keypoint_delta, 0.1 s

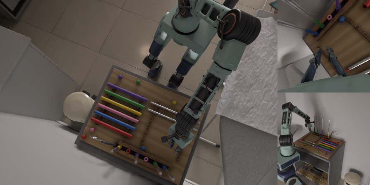R 169 976 -57, -4 91 -42, -61 31 73, 23. Base. Camera 1100, -1 97 22, 100 1 0

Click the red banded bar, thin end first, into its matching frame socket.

R495501524527504515545508525 B500500500
